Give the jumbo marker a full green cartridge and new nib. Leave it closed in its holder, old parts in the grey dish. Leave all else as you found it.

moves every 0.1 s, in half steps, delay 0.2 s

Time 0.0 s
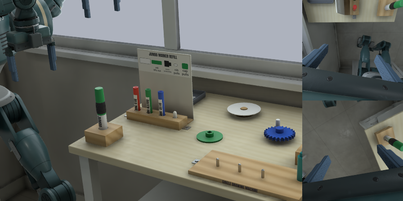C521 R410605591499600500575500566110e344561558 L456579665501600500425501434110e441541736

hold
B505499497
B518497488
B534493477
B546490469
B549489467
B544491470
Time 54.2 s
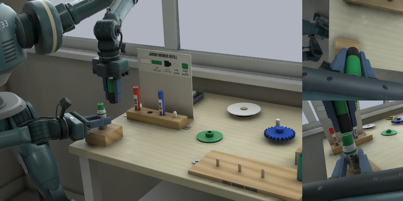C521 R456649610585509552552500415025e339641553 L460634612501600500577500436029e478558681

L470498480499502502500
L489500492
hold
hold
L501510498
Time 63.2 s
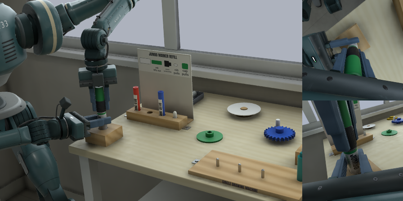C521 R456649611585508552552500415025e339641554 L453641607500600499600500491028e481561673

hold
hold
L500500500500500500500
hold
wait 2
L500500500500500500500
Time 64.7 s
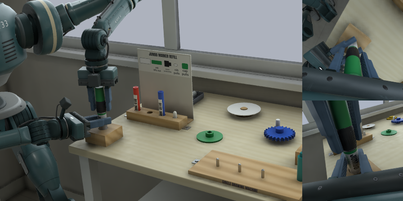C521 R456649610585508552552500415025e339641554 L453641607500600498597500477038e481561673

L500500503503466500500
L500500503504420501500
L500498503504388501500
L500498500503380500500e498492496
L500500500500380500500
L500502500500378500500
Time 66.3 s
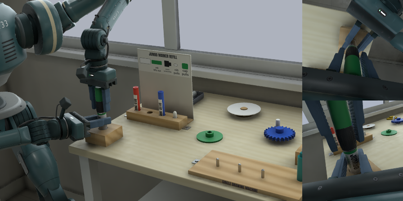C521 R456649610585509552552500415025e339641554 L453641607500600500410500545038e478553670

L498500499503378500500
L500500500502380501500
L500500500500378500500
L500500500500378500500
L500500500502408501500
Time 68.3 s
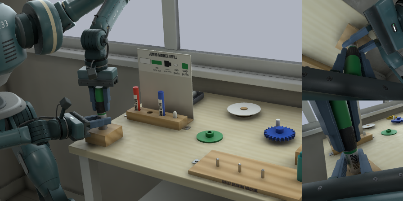C521 R456649610585509552552500415025e339640553 L453642607501600500413501549029e478552670

L499500502502620501500
L499500502502622501500
L499500502502622501500
L498500503502622501500
L498500503502622501500
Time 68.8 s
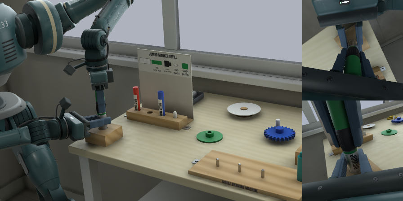C521 R456649610585508552552501415025e339641553 L453641607501600499505501600029e479556671

L498500503503622500500e508514503
L498500503503622500500
L499502504503622500500
L499500504503620500500
L501500506501620498500
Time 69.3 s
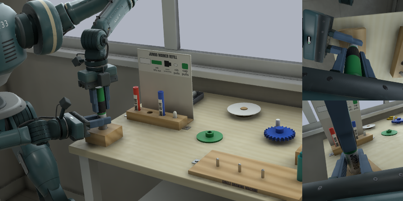C521 R456649610585508552552500415025e339641554 L453642607500600499596500529029e480560672

L502500504501592498500
L500500503503544500500
hold
hold
L500500503503500500510
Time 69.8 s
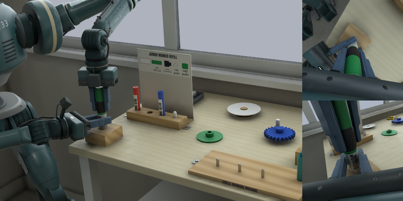C521 R456649611585508552552500415025e339641554 L453642607500600499597500478029e481561673

hold
hold
hold
hold
L500500500501468498500
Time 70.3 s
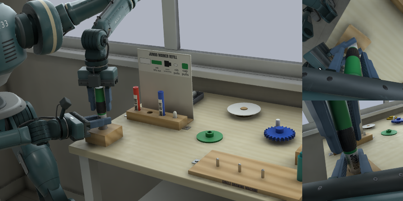C521 R456649610585509552552500415025e339641554 L453642607500600500597500478039e481560672

L500500500501422498500e500498497
L500500500502390501500
L500500500502380501500
L500500500500378500500
L500500500500378500500e497494500
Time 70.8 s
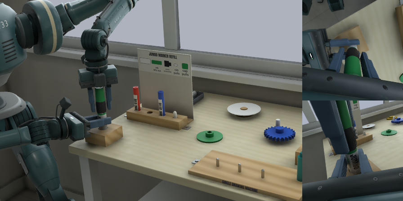C521 R456649610585509552552500415025e339641553 L453642607500600500589500545039e480559672

L500500500502378501500
L500500500502380501500
L500500500502378501500
L499500502502378501500e495490496
L500500500503378500500
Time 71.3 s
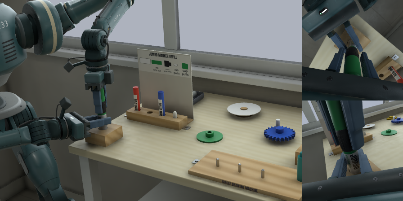C521 R456649610585509552552500415025e339641553 L453642607500600500501500600039e479556671

L498500499503378500500
L500500500500378500500e495490496
L500500500500378500500
L500500500502378501500
L500500500502380501500
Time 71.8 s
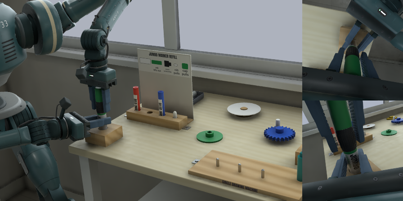C521 R456649610585509552552500415025e339641554 L453642607500600500406500535039e478553670

L500500500502380501500e492486494
L499500502502378501500
L498500499502378501500
L498500499501378498500
L500500500503380500500e490482490
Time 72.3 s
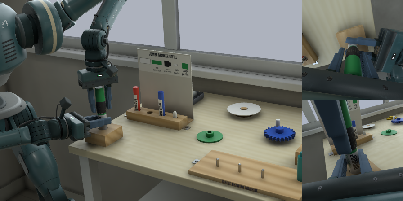C521 R456649610585509552552500415025e339641553 L453642607500600500420500440039e475548668

L500500500502380501500
L500500500500408500500e497496500
L500500500500456500484
hold
hold
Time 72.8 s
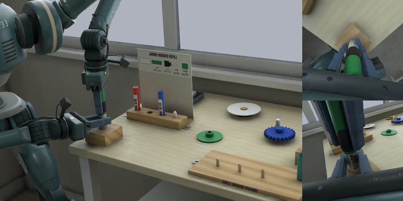C521 R456649610585509552552500415025e339640553 L453642607500600500492500400033e474545666

hold
hold
L500500500500530500493
L500500500500578500504
L500500500498610499500
L500500503498616499500
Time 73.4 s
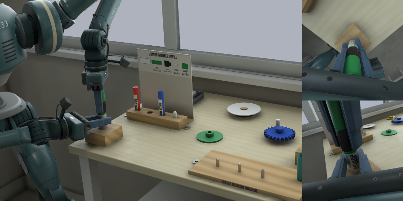C521 R456649610585509552552500415025e340640553 L453642607500600500477500403029e474547667

L500500503500620500500
L500500500500620500500
L500500500500620500500
L500500500500618500500
L499500502500618500500
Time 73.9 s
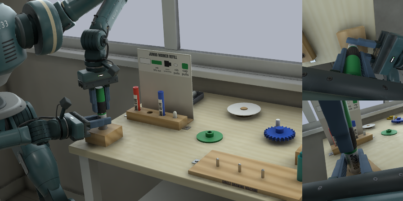C521 R456649610585509552552500415025e340640553 L453642607500600500404500474029e477552669

L499500502500620500500
L499500502500620500500
L499500502500620500500e508518506
L499500502500620500500
L499500502502618501500
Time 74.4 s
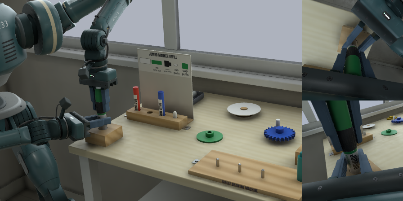C521 R456649610585509552552500415025e339640553 L453642607501600499432501573029e479555671

L499500502502618501500
L499500502502618501500
L499500502500618500500e505514504
L498500503500620500500
L499500504501608498500
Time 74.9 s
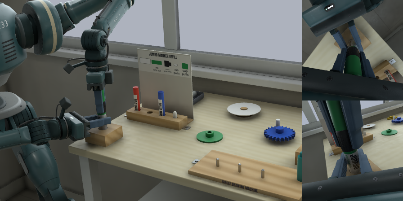C521 R456649610585508552552500415025e339641553 L453642607500600499542501591029e480558672

L500500503503590500500
L500500503503568500500
L500500503503554500500
L499500504503544500500
L499500504503534500500
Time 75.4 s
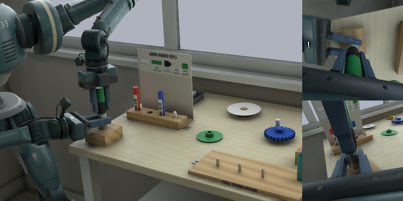C521 R456649610585508552552500415025e340640553 L453642607500600499591500541029e480560672

L499500504503522500500
L500500503503512500500
hold
hold
L500500500500500500500
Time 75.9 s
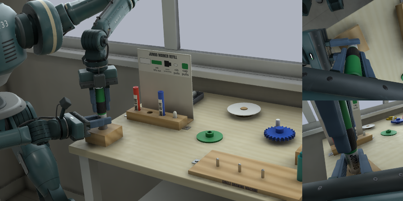C521 R456649610585508551552500414025e340640553 L453642607500600500598500521029e480560672

hold
hold
hold
L500500500500500500500
hold
hold
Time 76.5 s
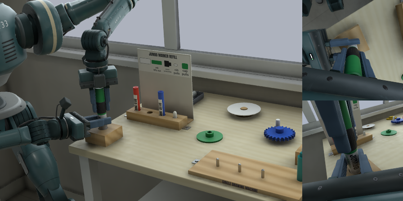C521 R456649610585509552552500415025e340640553 L453642607500600500598500522029e481560672

hold
L500500500500500500510
L500500500500500500509
hold
hold
hold
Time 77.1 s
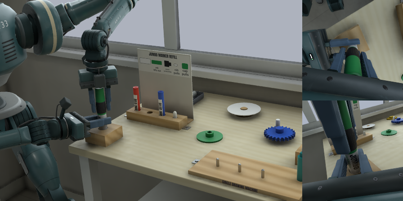C521 R456649610585508552552500415025e339641553 L453642607500600500598500522038e480560672

L500492500500502500500
L500480503
L500470503
L499464502
L500466500
L500470500
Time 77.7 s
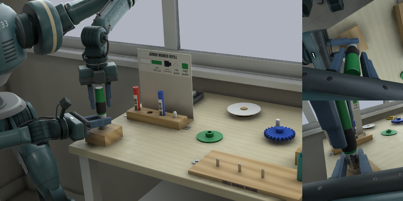C521 R456649610585509552552500415025e339641553 L453636607500600500598500521038e480558674

L500482500
hold
L500498500
L500500500501502498462
hold
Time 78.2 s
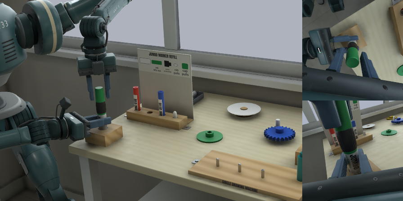C521 R456649610585509552552500415025e339641553 L453632607500600500598500521038e479557675

L500500500500500500500
L500500500
hold
hold
L500490500
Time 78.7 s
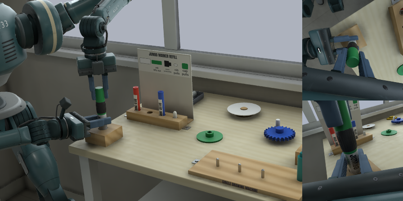C521 R456649610585509552552500415025e339640553 L453632607500600500598500521026e479557675

L500478500
L500464500
L500452500
L500454500
L500464500
L500480500
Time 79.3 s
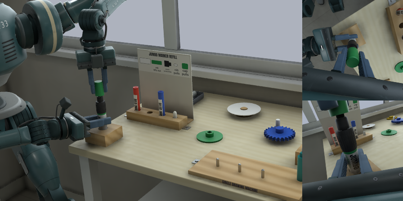C521 R456649610585509552552500415025e339641553 L453624607500600499598500521026e478555677

L500492500
hold
hold
L518496496500478500500
L537496490502452501500
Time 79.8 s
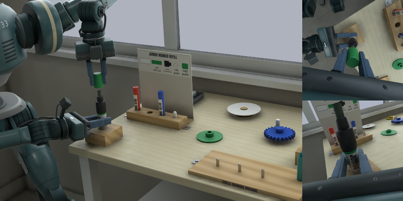C521 R456649610585509552552500415025e339640553 L453621607500600500598500521026e477554678

L552508491502432501500
L558524493500418500500e505514504
L554548505500412500500e509524512
L548568516501408498500e511530516
L538582529501410498500
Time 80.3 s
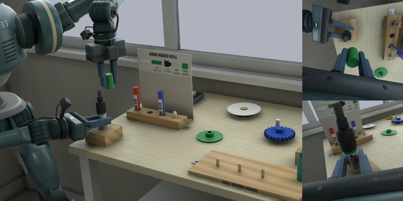C521 R456649610585509552552500415025e339640553 L464623606500600500573500568026e478556679

L530590540500410500500
L520594550500418500500
L511592548500428500500
L506584539501446498500
L502576531501462498500
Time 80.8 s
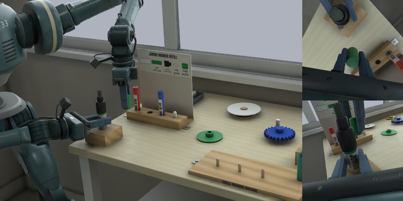C521 R456649610585509552552500415025e339641553 L473646616500600500504500600026e480567687

L501560518500480500500
L501544506500492500500
L500528500500498500500
L500518500
L500510500
